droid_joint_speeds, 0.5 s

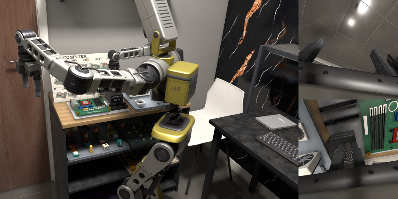R joints 80 48 -88 109 82 -88 99, 419 -193 120, 0 -1 -100, 63 78 -1, 19. L joints 122 68 -102 81 -81 109 -98, 432 444 331, 0 0 -100, -92 38 0, 110. Torso joints 406. Base. Camera -401 1227 798, 34 -84 -41, -91 -40 7

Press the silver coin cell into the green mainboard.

[-0.13, -0.75, -0.03, -0.61, -0.15, 0.05, 0.17, 0.84, 0.00, 0.00, 0.00, 0.00, 0.00, 0.00, 0.00, 0.00, 0.000, 0.000, 0.000, 0.000]
